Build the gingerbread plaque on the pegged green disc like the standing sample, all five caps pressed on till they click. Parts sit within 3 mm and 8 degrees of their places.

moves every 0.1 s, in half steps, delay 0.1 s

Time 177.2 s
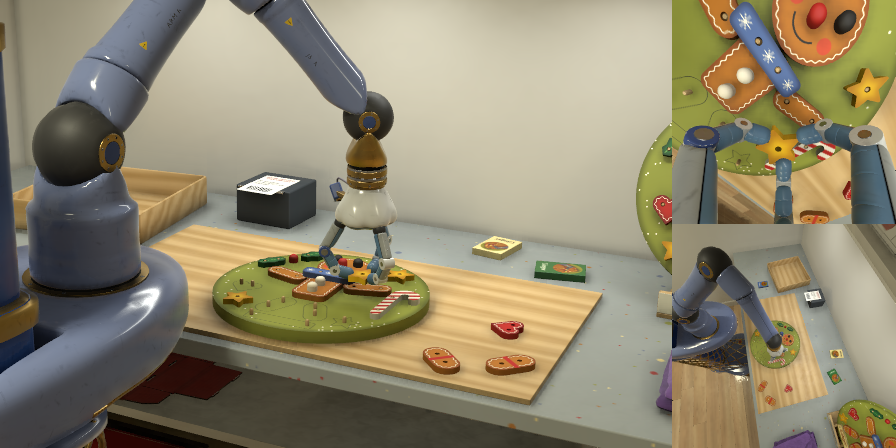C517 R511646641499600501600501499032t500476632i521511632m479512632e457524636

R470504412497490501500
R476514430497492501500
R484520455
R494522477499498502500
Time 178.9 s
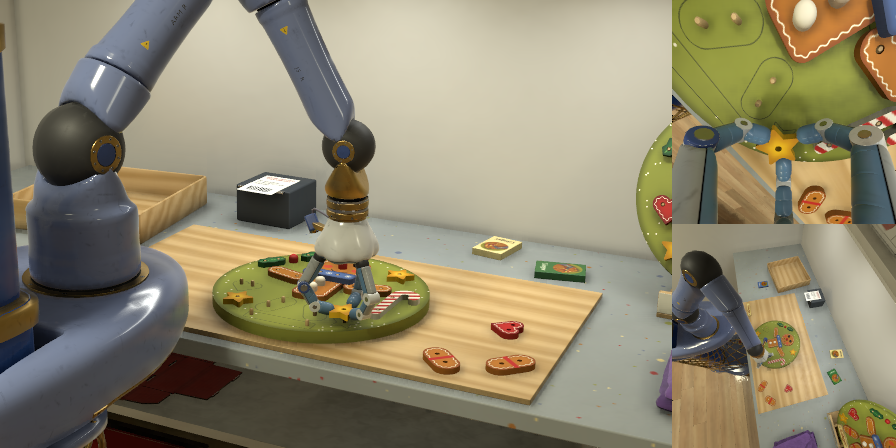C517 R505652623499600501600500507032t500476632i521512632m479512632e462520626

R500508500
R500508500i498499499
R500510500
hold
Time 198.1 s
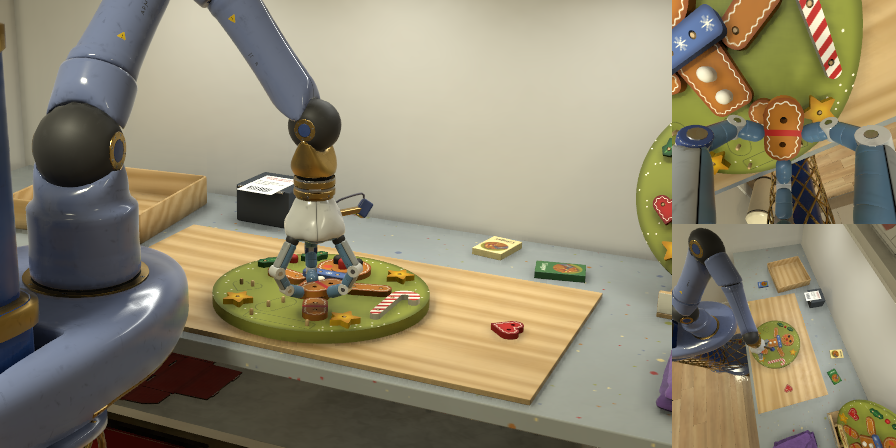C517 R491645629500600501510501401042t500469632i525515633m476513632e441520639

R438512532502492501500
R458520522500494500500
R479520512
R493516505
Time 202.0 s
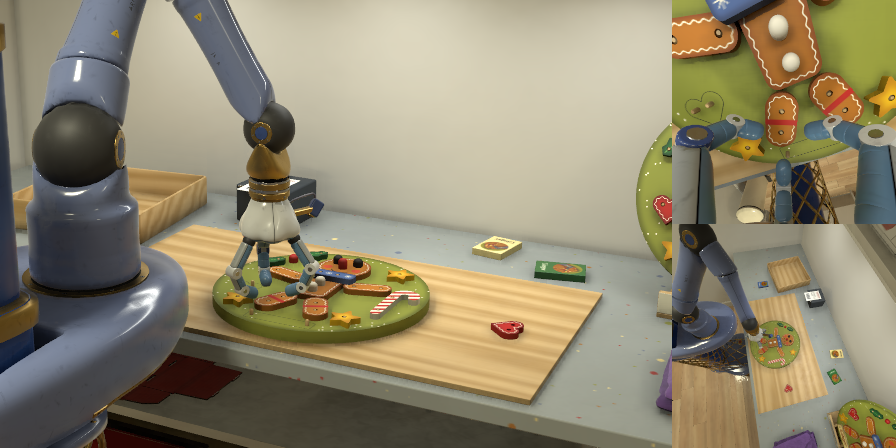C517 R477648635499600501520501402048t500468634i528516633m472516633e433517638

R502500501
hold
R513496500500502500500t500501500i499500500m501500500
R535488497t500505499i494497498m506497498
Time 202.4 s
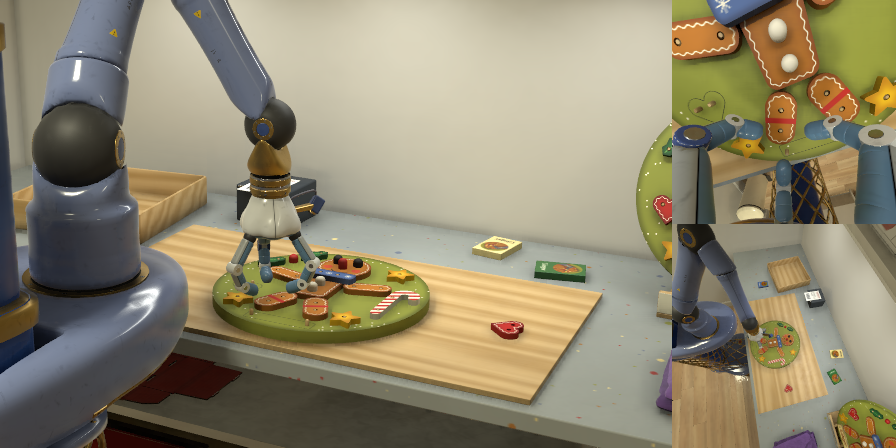C517 R477647635499600500521500402049t500467634i528516633m472516633e432517638

R561486494500502500500t500502499i498499499m502499499
R585492490500504500500t500503498i496498498m504498498e541528520
R601498489500506500500t500507496i491495495m509495495e557538524
R607500490498506499500t500499500i500500501m500500501
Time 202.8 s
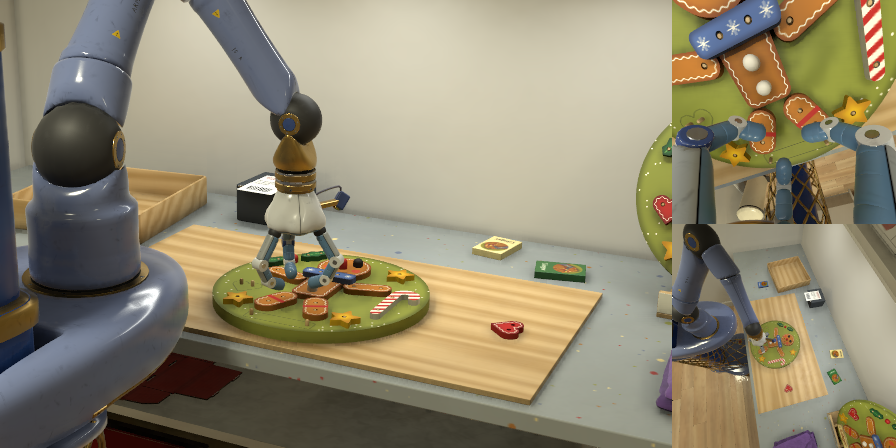C517 R489645634499600500518501402042t500470632i525515632m475514632e438520640

R610500489501506498500t500499501
R608500488501506498500t500497502
R611500487
R610500489501504498500
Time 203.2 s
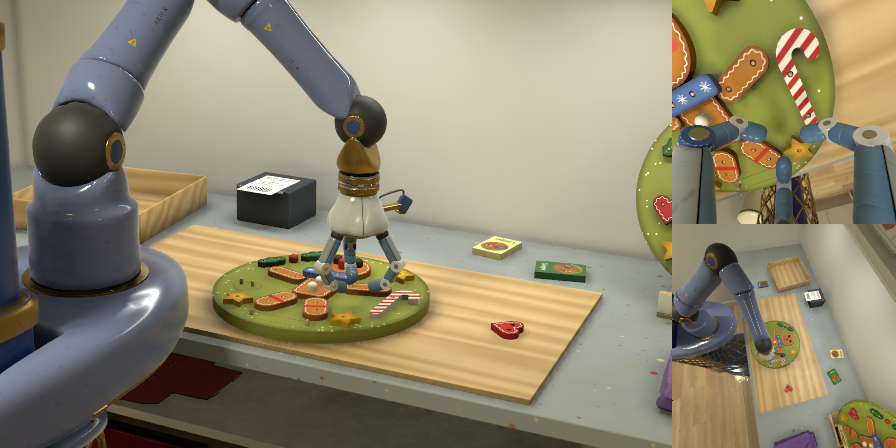C517 R512645632499600500514500401040t500471632i524514633m476514633e452529643

R610500489501506498500i501500500
R610500489501506498500
R610502489501506498500
R609502491502506496500e569560478
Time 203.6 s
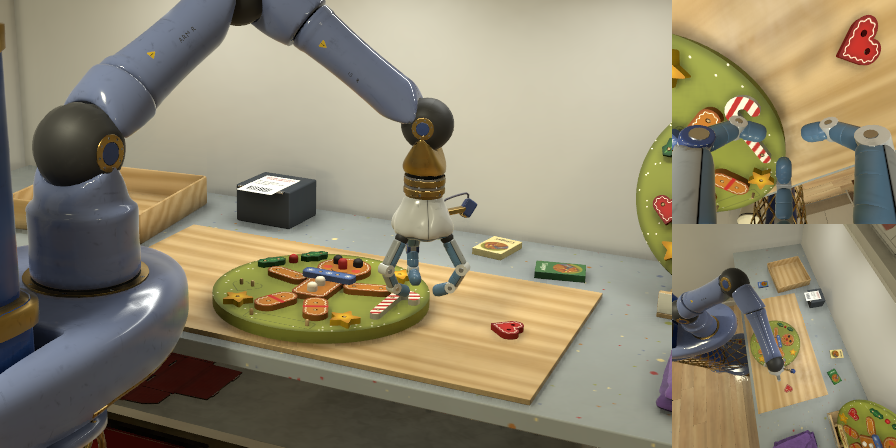C517 R535645629498600500510500401042t500471633i525514633m475514633e468539641

R605502491502506496500
R595502493
R577510493501504498500
R553522497
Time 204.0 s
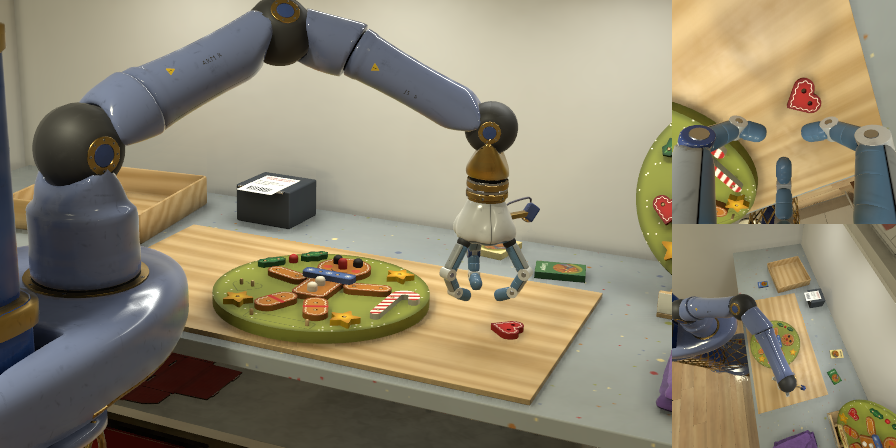C517 R557646627498600500507500400042t500471633i525514633m475514633e483552635

R530528499
R513524500
R504516502
hold
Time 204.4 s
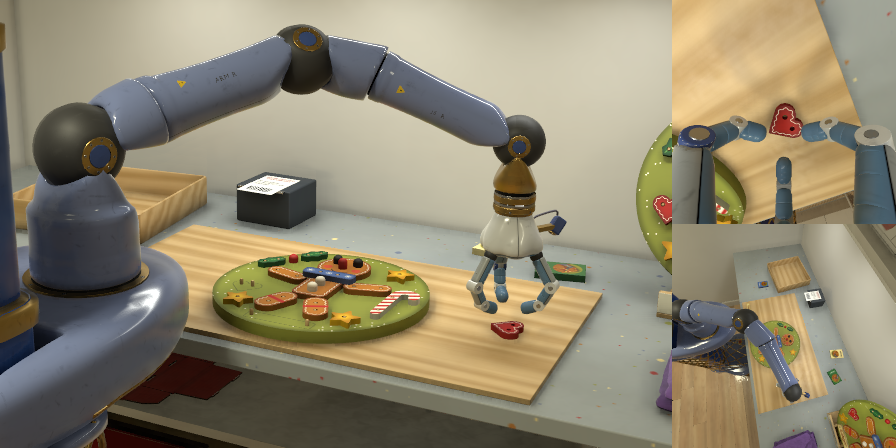C517 R564651626499600500505500400042t500471633i525514633m475514633e489561630

hold
hold
hold
hold
R500510500
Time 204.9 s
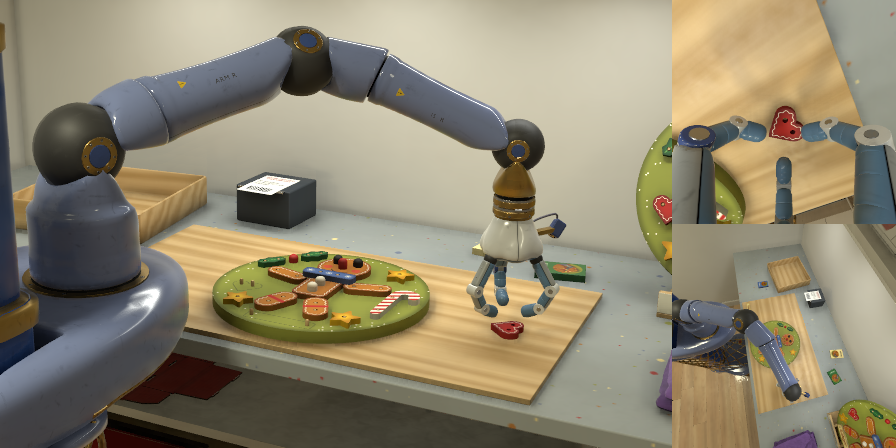C517 R564651626499600500505500400042t500471633i525514633m475514633e489561630

R500520500
R500528500
R500530500
R500526500
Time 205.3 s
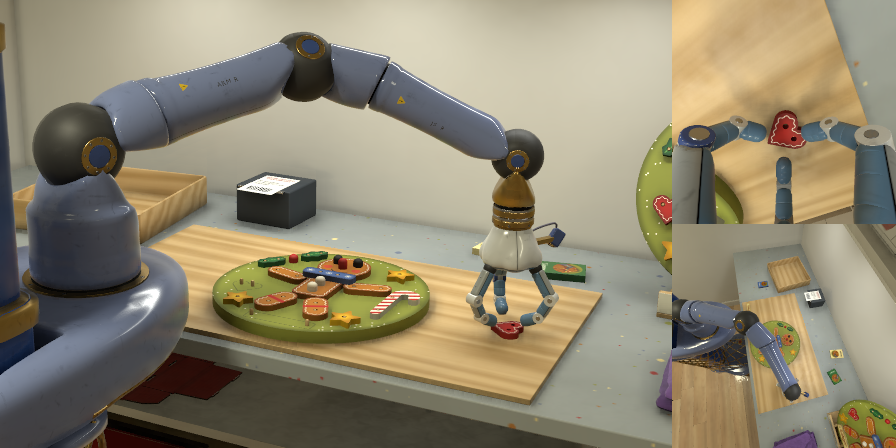C517 R564656626499600500505500400042t500471633i525514633m475514633e490563630

R500518500
R500510500
hold
hold
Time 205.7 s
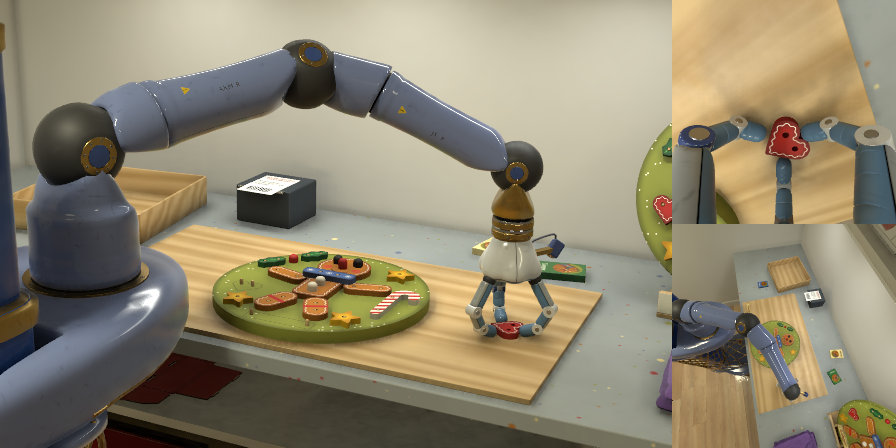C517 R565659626499600500505500400042t500471633i525514633m475514633e490565630

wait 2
Rt500506500i495498500m505497500
hold
Ri495497500m505497500
Rt500499500i499499499m501500499
Rt500500499i498498498m502499498
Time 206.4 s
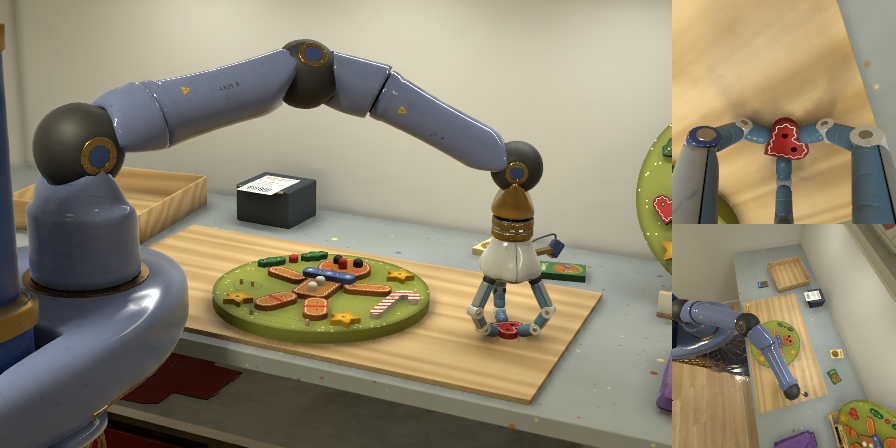C517 R565659626499600500505500400034t500475633i522513633m479512633e490565630

Ri498499498
hold
R500502500
R500504500
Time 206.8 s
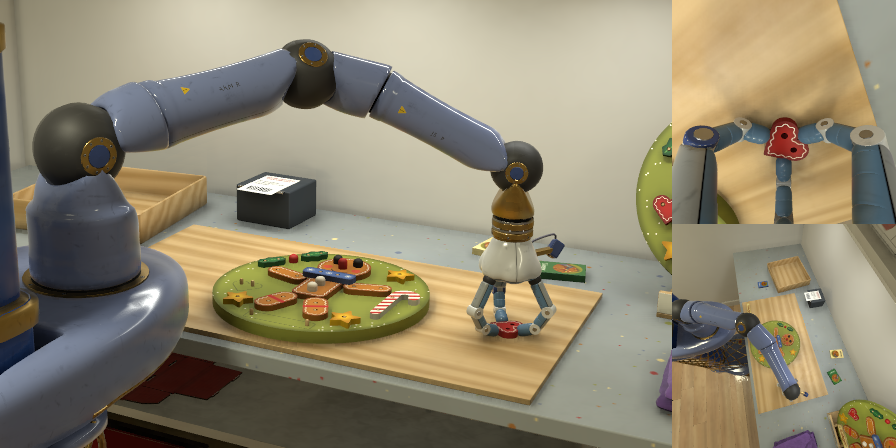C517 R565660627499600500505500400034t500475632i522512632m479512632e490565630

R500506500
R500498500
R500486500
R500468500
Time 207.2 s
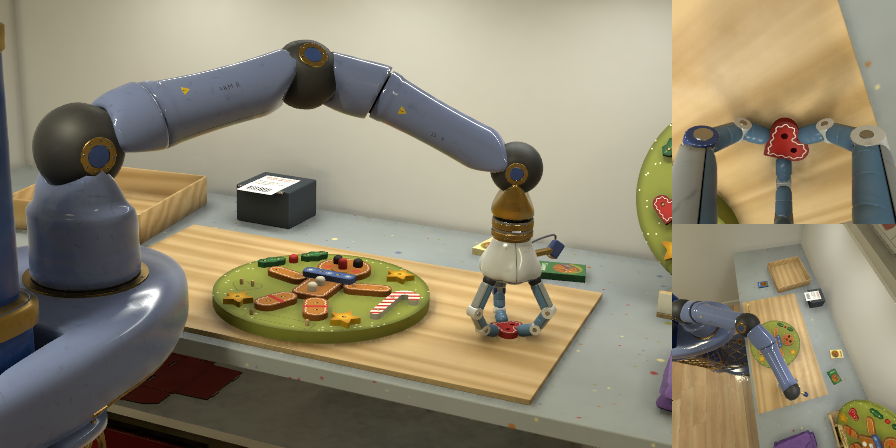C517 R565659627499600500505500400034t500475632i522512632m479512632e490565630

R498452499
R490446502502496501500
R472450507502488501500e473458518
R451462514500478500500m501499500
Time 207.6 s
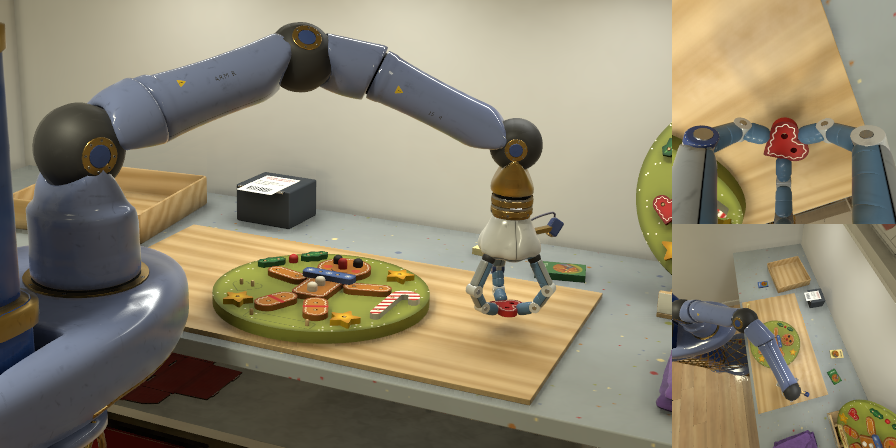C517 R563650627499600501508501400034t500475632i522512632m479512632e488559630

R428478525500466500500
R411490528499458502500
R398496530499452502500
R392500534497450501500
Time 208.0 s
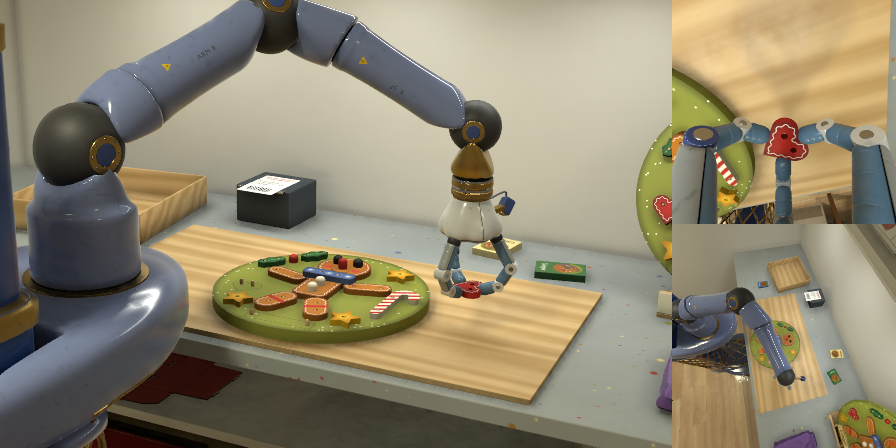C517 R547646632500600501533501405034t500475632i522512632m478512632e478547637

R390500533499450502500i499499500
R390500533499450502500
R390498533499450502500e429450508
R391498536499450502500m502500499
